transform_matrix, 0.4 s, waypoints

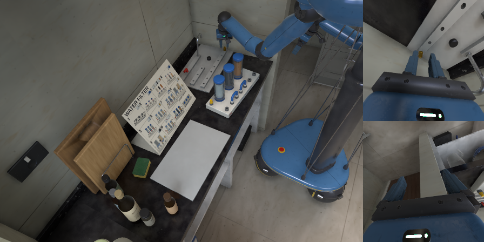R 355 -82 868, 27 13 -95, -43 90 0, 94. L 624 266 877, 20 -11 -97, 47 88 0, 30. Base. Camera -616 1003 1988, 59 -17 -79, -43 -89 -13
right matrix: -0.860 -0.435 0.269 0.355 -0.415 0.901 0.129 -0.082 -0.298 -0.001 -0.954 0.868; gripper: 0.094
left matrix: -0.859 0.469 0.204 0.624 0.456 0.883 -0.106 0.266 -0.230 0.003 -0.973 0.877; gripper: 0.030
base: 0.000 0.000 0.000

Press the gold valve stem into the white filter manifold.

left matrix: -0.560 0.796 0.230 0.663 0.738 0.605 -0.298 0.239 -0.376 0.003 -0.927 0.861
